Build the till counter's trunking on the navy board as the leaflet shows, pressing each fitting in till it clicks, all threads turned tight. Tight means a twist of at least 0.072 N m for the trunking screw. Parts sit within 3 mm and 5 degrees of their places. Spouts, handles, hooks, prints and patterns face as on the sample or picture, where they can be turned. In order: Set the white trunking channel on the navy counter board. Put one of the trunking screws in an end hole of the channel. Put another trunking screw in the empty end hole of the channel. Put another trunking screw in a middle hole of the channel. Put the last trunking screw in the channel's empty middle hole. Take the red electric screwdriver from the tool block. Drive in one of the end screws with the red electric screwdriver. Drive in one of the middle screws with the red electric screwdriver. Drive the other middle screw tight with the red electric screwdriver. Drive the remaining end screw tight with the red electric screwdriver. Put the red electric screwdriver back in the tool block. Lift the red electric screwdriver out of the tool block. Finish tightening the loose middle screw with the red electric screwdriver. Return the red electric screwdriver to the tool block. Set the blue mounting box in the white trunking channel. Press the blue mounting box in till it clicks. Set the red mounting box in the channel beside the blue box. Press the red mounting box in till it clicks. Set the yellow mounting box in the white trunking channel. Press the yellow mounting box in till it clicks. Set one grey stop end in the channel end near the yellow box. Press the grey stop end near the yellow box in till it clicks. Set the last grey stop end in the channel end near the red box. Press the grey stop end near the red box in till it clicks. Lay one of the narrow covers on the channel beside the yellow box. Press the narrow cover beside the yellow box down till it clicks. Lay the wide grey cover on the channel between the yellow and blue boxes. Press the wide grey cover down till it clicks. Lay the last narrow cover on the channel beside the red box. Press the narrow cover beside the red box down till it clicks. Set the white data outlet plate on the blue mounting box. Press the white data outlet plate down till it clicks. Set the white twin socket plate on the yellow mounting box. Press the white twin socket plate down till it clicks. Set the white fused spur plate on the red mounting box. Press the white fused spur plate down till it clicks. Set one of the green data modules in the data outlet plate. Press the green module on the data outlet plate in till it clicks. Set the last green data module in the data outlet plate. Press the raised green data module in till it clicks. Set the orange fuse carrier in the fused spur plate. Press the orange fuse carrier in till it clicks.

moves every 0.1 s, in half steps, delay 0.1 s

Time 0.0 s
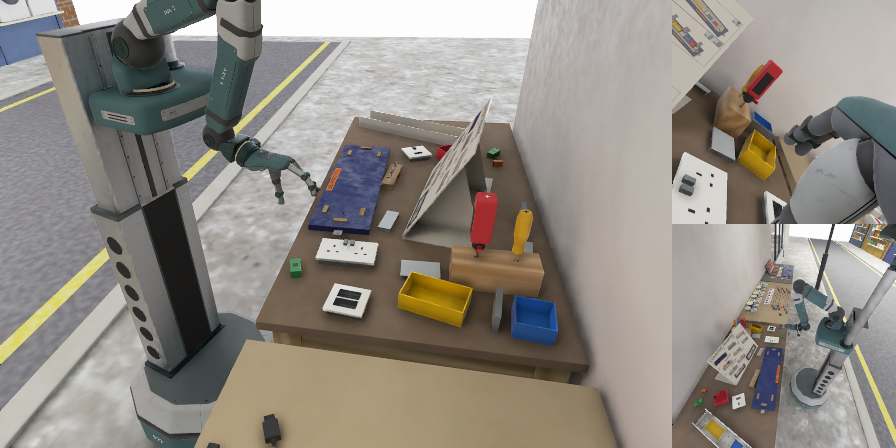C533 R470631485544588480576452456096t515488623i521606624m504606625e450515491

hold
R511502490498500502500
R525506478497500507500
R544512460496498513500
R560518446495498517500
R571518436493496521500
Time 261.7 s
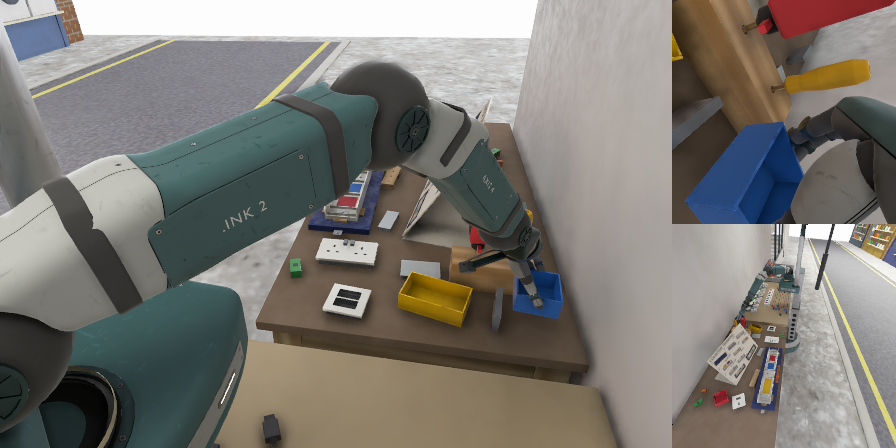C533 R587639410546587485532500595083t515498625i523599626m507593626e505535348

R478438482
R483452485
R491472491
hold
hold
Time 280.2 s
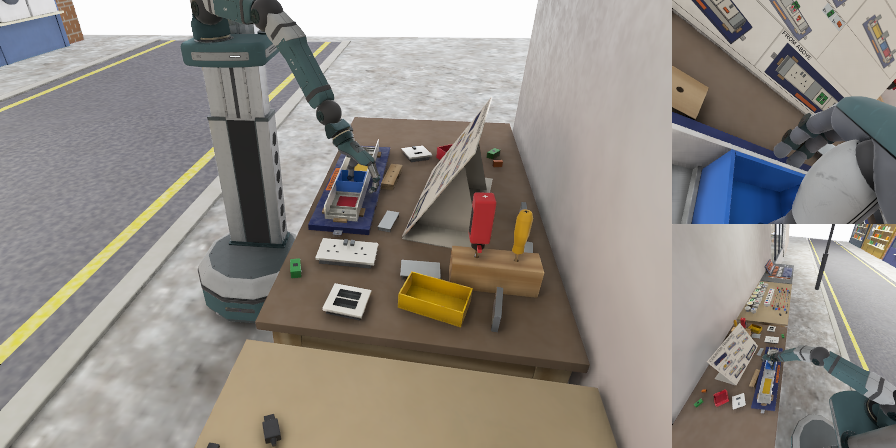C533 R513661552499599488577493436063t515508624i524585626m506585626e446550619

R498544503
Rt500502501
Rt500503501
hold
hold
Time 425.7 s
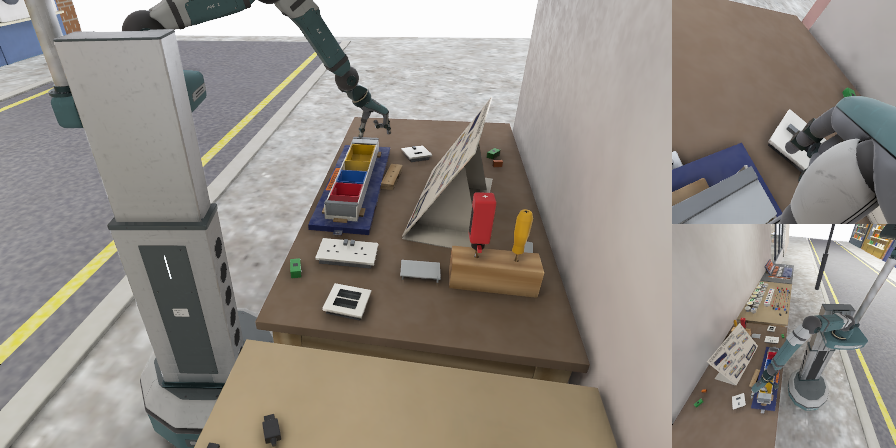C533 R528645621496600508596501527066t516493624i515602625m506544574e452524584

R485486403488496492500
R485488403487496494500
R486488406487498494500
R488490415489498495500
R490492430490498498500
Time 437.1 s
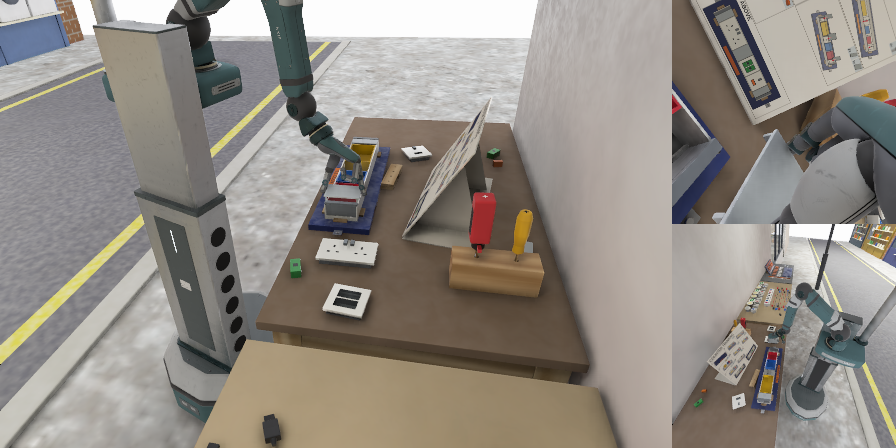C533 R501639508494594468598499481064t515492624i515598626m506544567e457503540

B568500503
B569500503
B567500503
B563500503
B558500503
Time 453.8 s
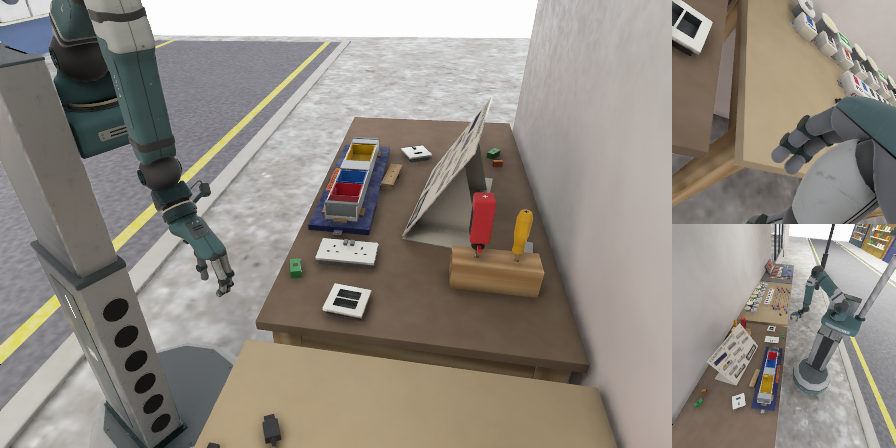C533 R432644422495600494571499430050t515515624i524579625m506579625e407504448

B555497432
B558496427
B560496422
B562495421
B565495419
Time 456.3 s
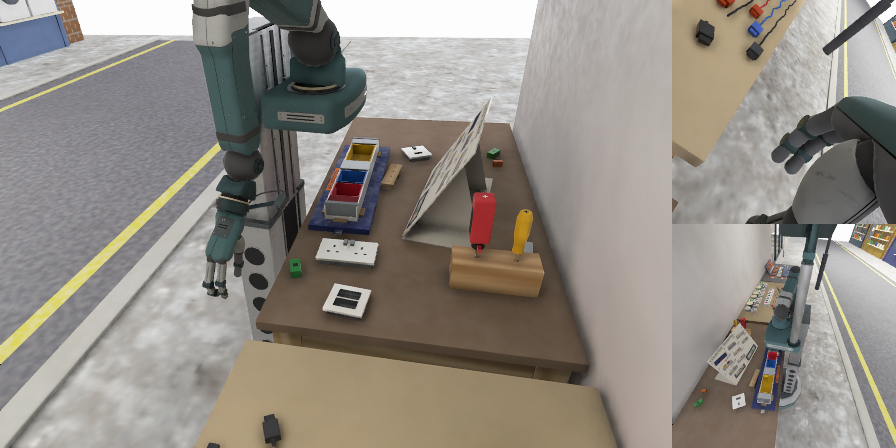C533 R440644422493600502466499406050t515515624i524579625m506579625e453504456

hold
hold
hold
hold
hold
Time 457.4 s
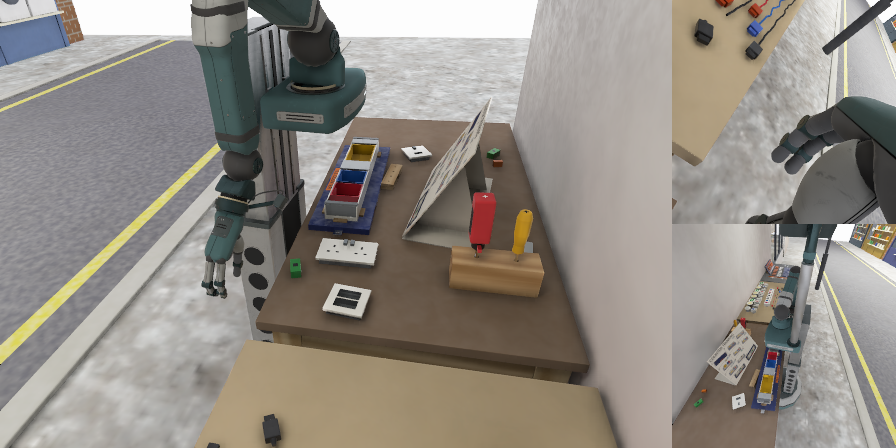C533 R439644422493600502466499406050t515515624i524579625m506579625e452504456

E624510
E636511
E635510
E618509
E589507
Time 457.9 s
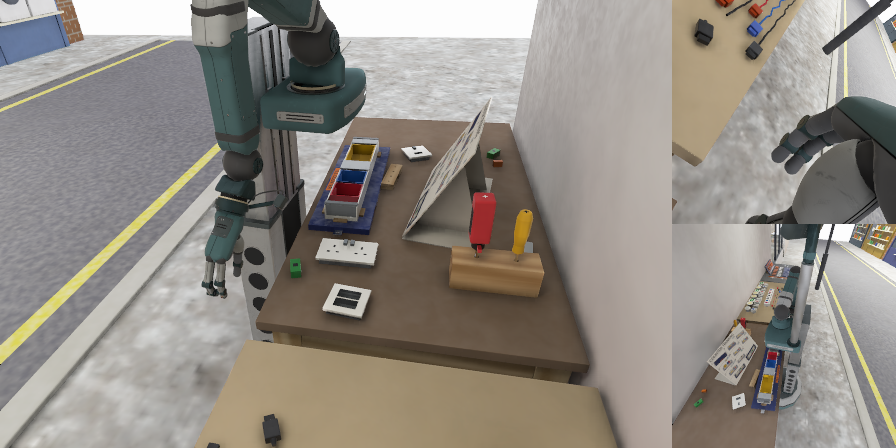C533 R439644422493600502466499406050t515515624i524579625m506579625e452504456

E553504
hold
hold
hold
hold
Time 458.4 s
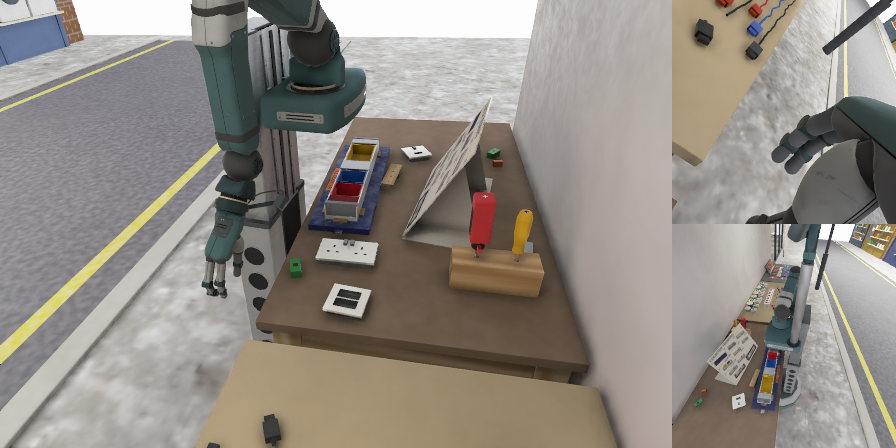C533 R439644422493600502466499406050t515515624i524579625m506579625e452504456

hold
hold
R500474500
R500446500
R501424502
R501412502
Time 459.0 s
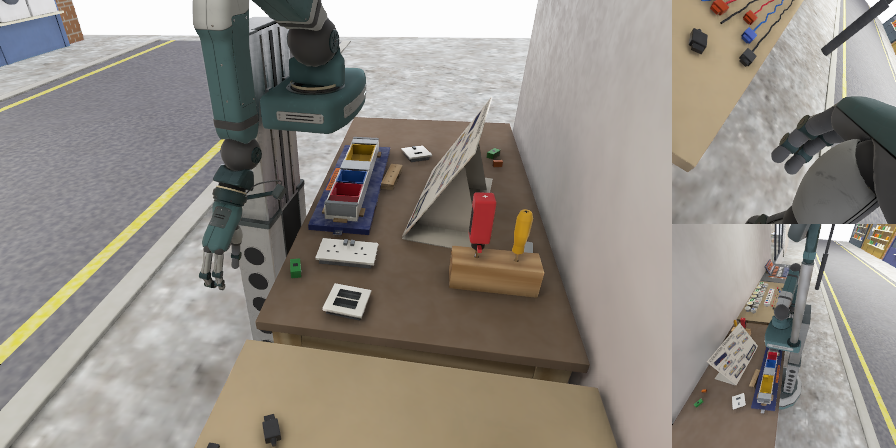C533 R439636422493600502466499406050t515515624i524579625m506579625e454498459

R500408500
R500408500
R500408500
R503408501
R508410499500498500500
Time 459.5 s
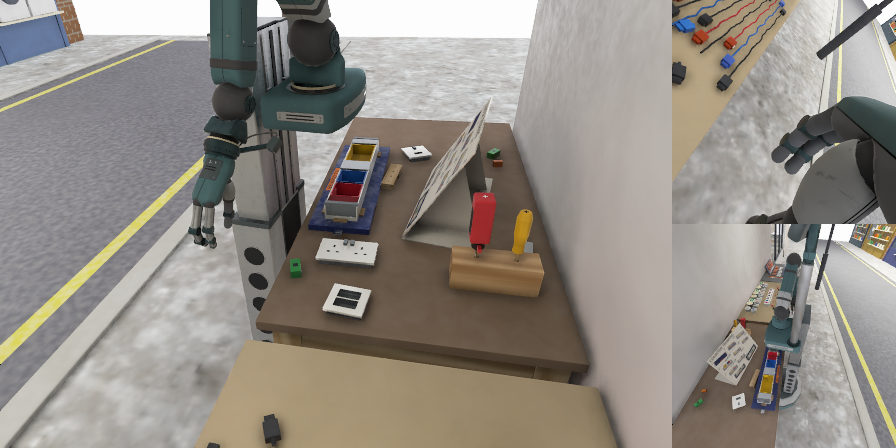C533 R439609422493600501466499406050t515515624i524579625m506579625e465476482

R522416495502494499500
R547436492502488499500
R571458488502482499500
R586478485502478499500
R591492483502476499500
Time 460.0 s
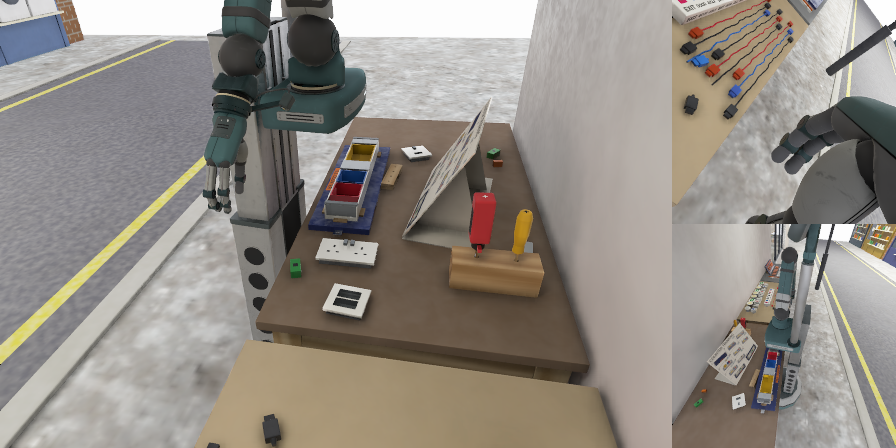C533 R451594421493600502476500403050t515515624i524579625m506579625e474469495

R596500483504476498500
R597502482503476497500
R598500484501474497500
R598500484502474499500
R599500486502476499500
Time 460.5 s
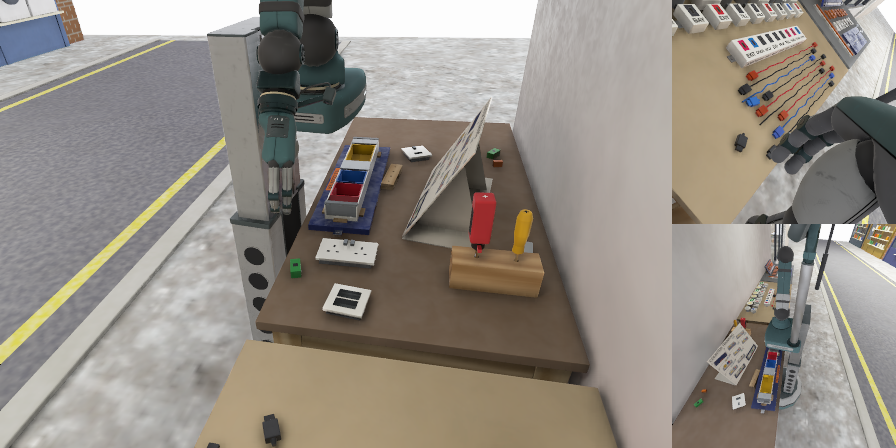C533 R475594417493600502499502400050t515515624i524579625m506579625e480469495

R600502488501476497500
R599502497502476499500
R599502506504476498500
R600502516502476499500
R597502524502474499500
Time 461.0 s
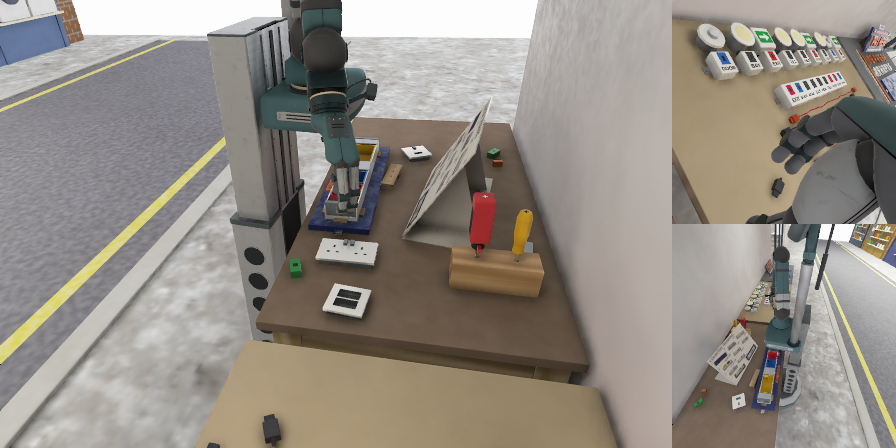C533 R499594416493600503521505402050t515515624i524579625m506579625e486469494

R595500532502476499500
R594500534504476498500
R593502537504476498500
R593502537502474499500
R593500537502474499500
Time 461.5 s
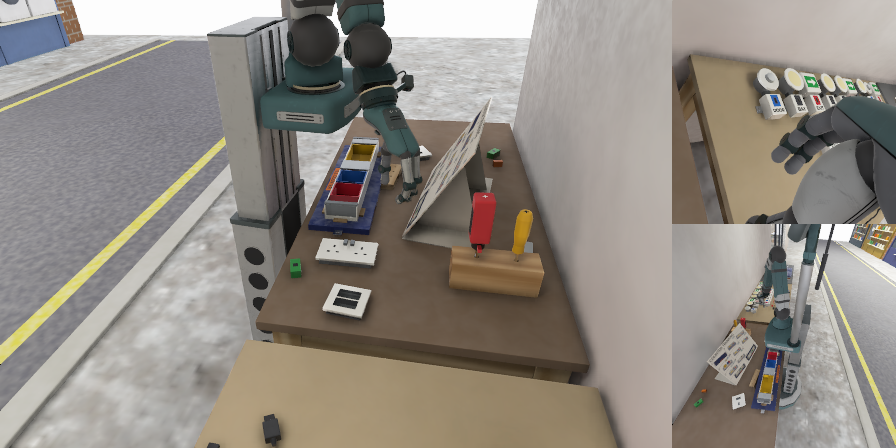C533 R523594424492600504543507410050t515515624i524579625m506579625e492469496

R593500537502476499500
R593502541504476498500
R589502546504476500500
R583502552503476501500
R578500561502476499500
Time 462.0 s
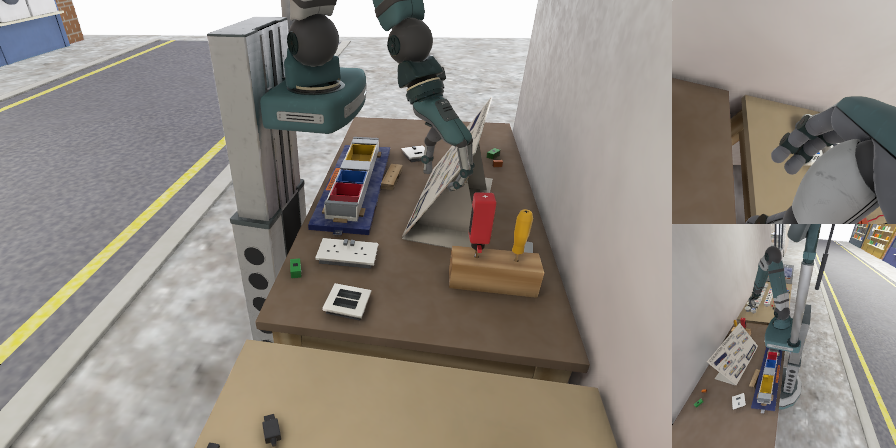C533 R545594435490599504562509422050t515515624i524579625m506579625e498469497

R573500570502476499500
R567500575502476499500
R563502577503476501500
R561502578503474501500
R562502579503474501500
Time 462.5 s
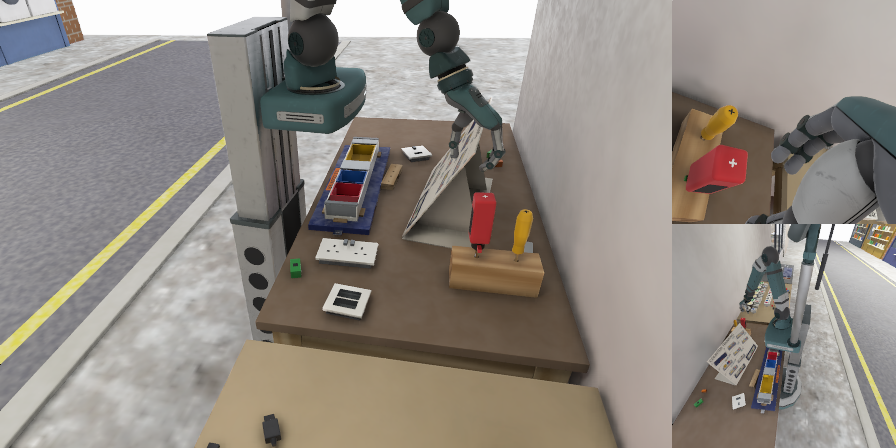C533 R562594453489599503578511439050t515515624i524579625m506579625e503469502

R562500579503476501500
R562502579503476501500
R561506578503476501500
R563518570503478501500
R565534561502480499500
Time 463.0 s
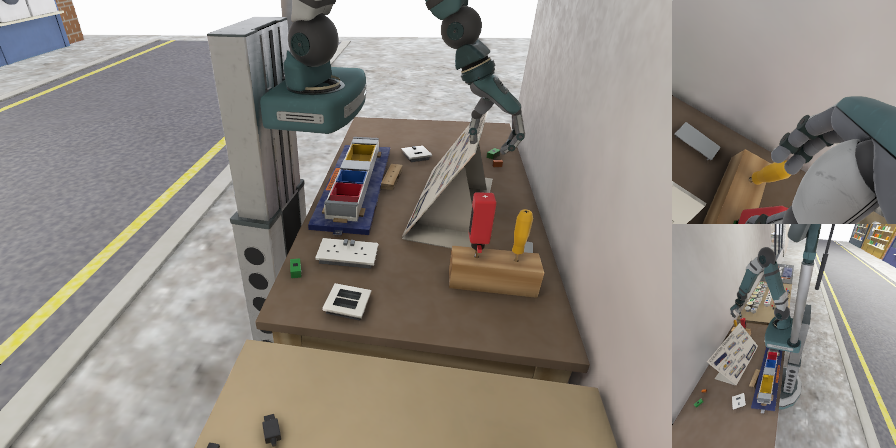C533 R577595472486599502590513458050t515515624i524579625m506579625e508470506

R559558537502486499500
R550574515
R542582501502498499500
R538584492
R534586489
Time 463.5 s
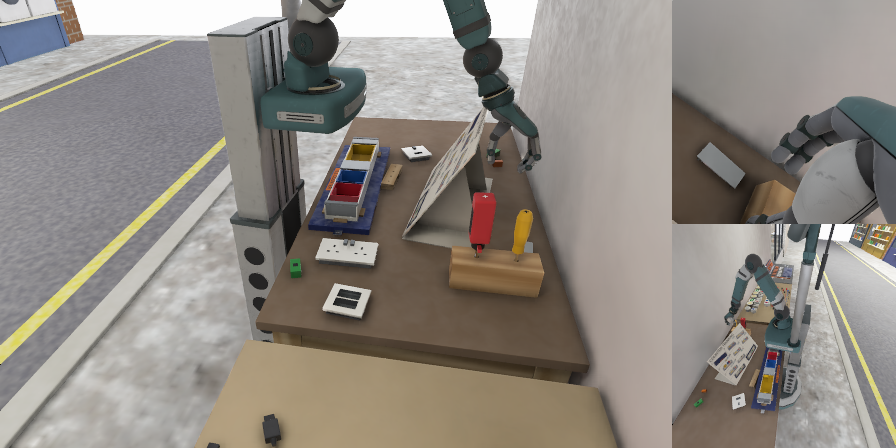C533 R591612478485599502593514466050t515515624i524579625m506579625e526479502

R534586487
R535586486
R535584486499498498500
R534582487
R532582488
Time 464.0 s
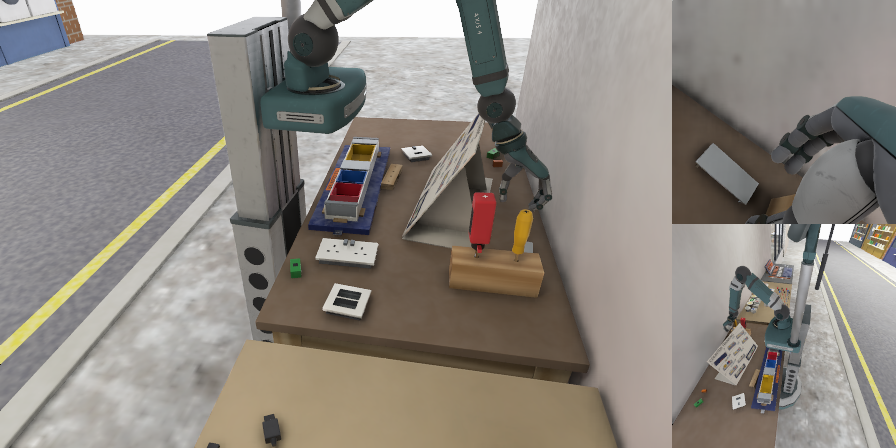C533 R600635474486599501593514467050t515515624i524579625m506579625e545497494

R530578489
R527566488
R520548491
R513534494
R505518498
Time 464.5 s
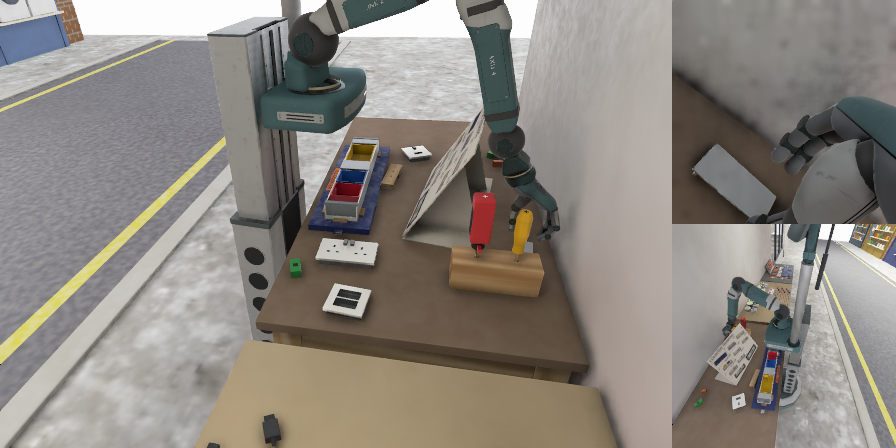C533 R607652471486599501593514467050t515515624i524579625m506579625e555514490

hold
hold
R500498500
R500502500
R502514499500502500500
R504526500502502499500
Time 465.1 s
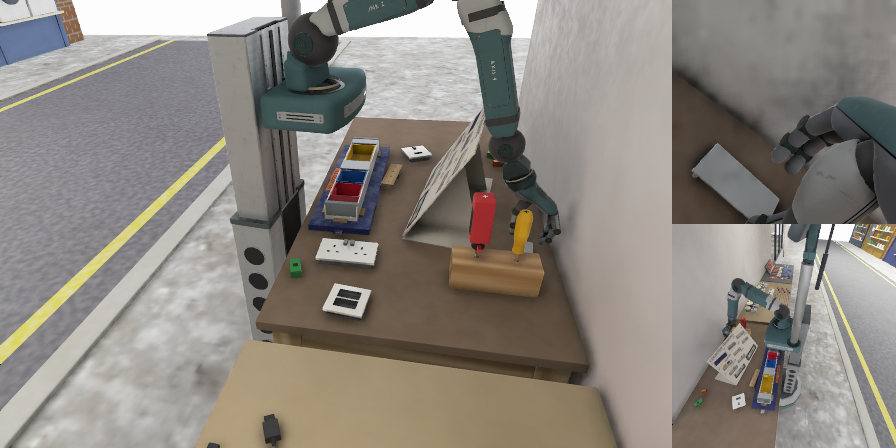C533 R608654471486599501593513467050t515515624i524579625m506579625e556517490

R508532499502502499500
R506534499502502499500
R504536498
R502534499
R500530500
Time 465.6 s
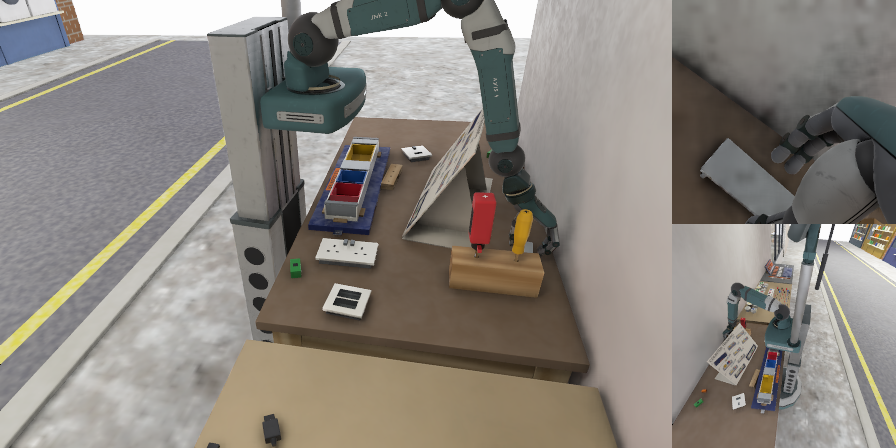C533 R609663471486599503593514465050t515515624i524579625m506579625e558524489

R500524500
R500512500
hold
Ri500501500
hold
Rt500505500i500495500m500495500
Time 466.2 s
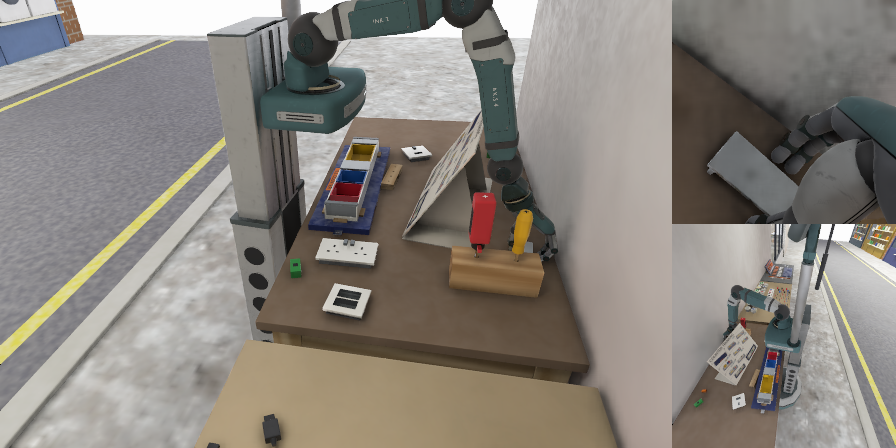C533 R609667471487599502593513465050t515515624i524579625m506579625e560529488

hold
Rt500505500i500495500m500495500
Rt500504500i500495500m500495500
Rt500504500i500495500m500495500
Rt500504500i500495500m500495500
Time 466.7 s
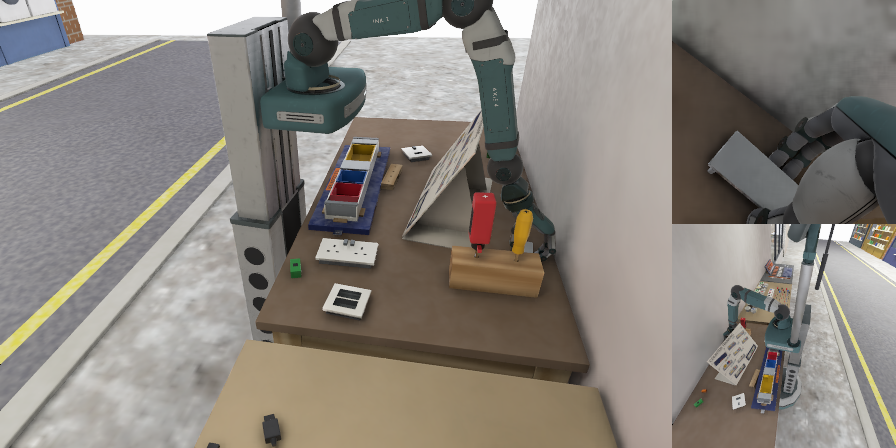C533 R609667471487599502593513465035t515521625i524571625m506571625e560529488

Rt500501500i500495500m500495500
Rt500502500i500499500m500499500
Rt500507499i500498499m500498499
Rt500508498m500499499
Rt500509498i500496499m500496499
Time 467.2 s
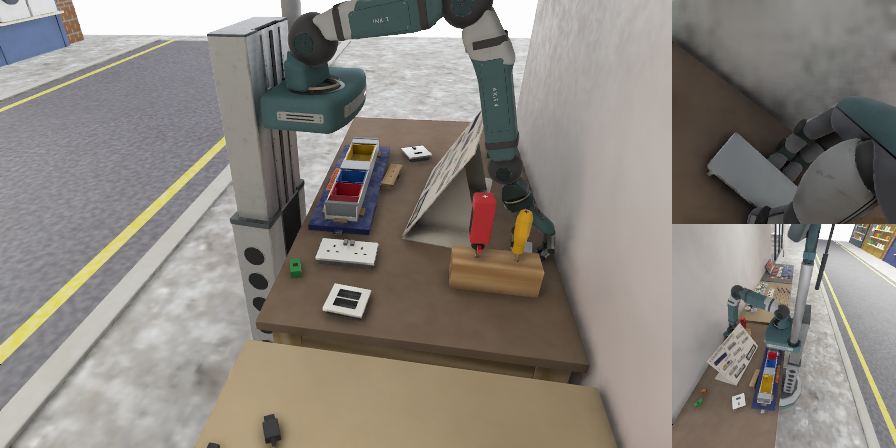C533 R609667471487599502593513465033t515522625i524569625m506570625e560529488

hold
hold
R500484500t501507499
R500466500
R500454500
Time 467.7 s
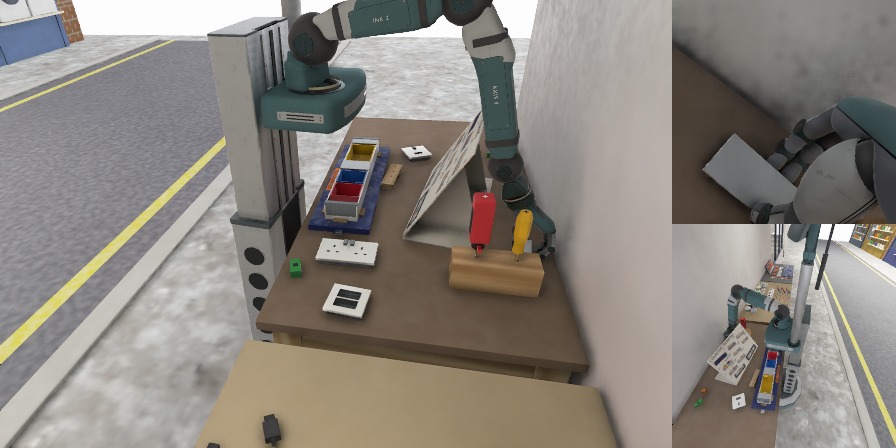C533 R609665471487599502593513465025t516527624i524567625m506567625e559528488

R500454500t500503500i499498500m500498500
R502470499t499500501i500498501m500497501
R500490500t499501501i500498501m500496501
Rt499502500i500497500m500495500
Rt500504500i500495500m500494500
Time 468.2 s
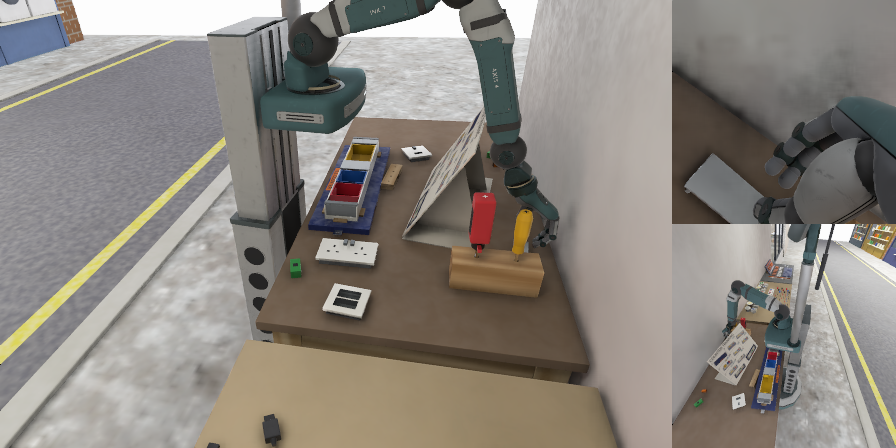C533 R609658471487599502593513465019t515530624i524564626m506562626e557520489

Rt500504500i500495500m500495500
Ri500495500m500495500
Rt500496500i500502500m500503500
Rt500484500i500518500m500520500
Rt500481500i500520500
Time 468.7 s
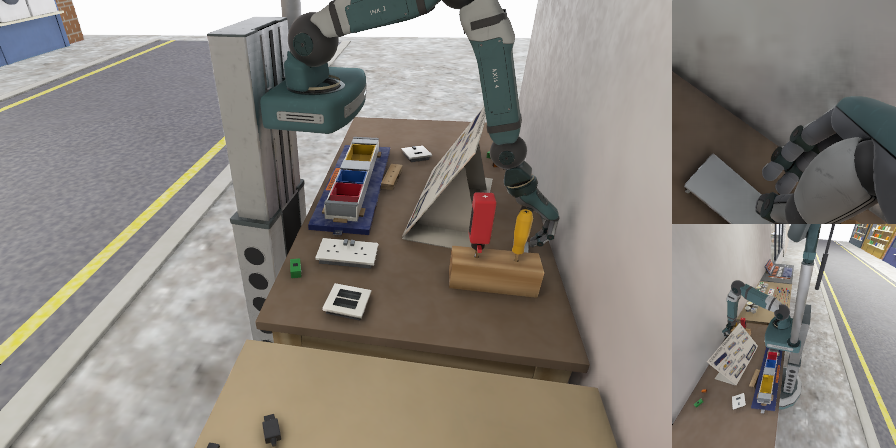C533 R609658471487599502593513465013t515531624i524560625m506559626e557520489

Ri500515500m500516500
hold
hold
Ri500501500
hold
hold
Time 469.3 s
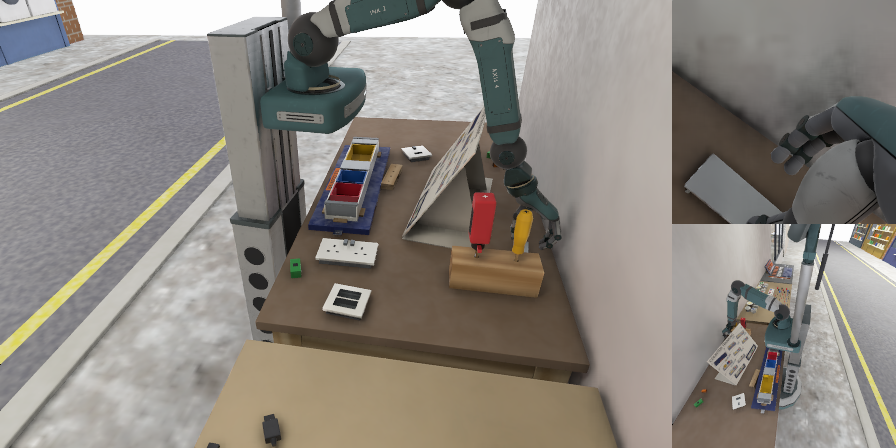C533 R609658471487599502593513465050t515514624i524579626m507579626e557520489

hold
R492506493501500502500
R484512485500502504500
R482518484
R484522485499500503500
R489526490499500503500
R493528494
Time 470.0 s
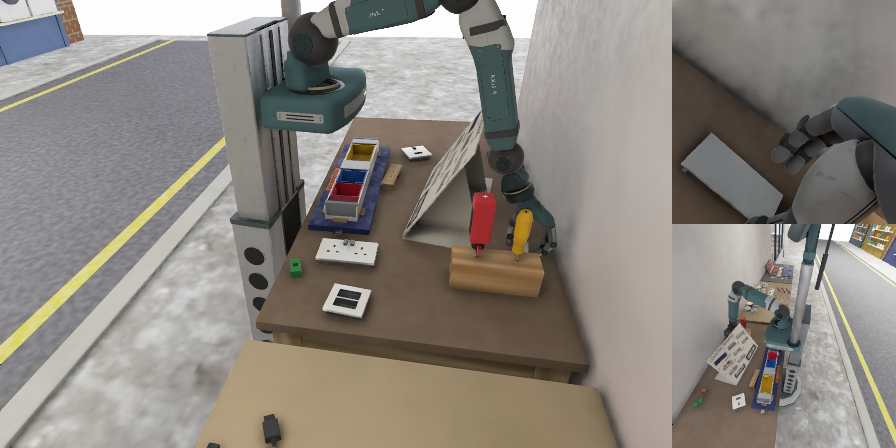C533 R606661468484599502592516465050t515514624i524579626m507579626e557523487

R497528497
R499522498
hold
R500504500
hold
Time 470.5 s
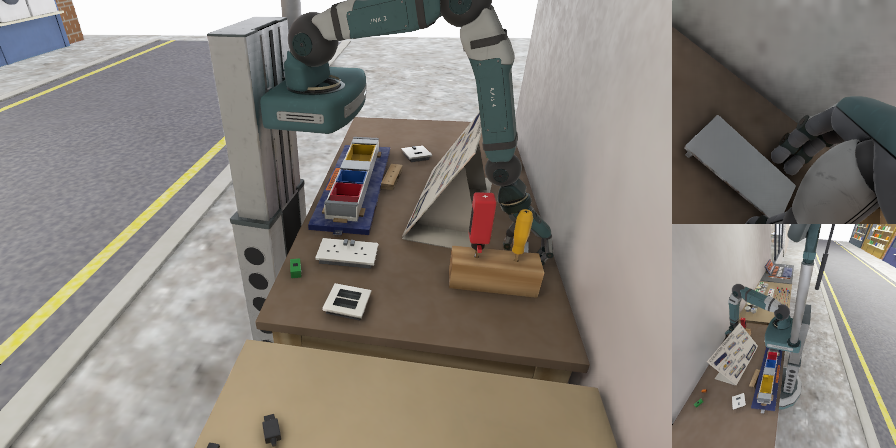C533 R605667467484599502592516464050t515514624i524579626m507579626e558528486

Ri500501500
R498502501501500502500t500506500i500495500m500494499
hold
Rm500495500
Rt500504500i500495500m500495500
Rt500503500i500495500m500496500
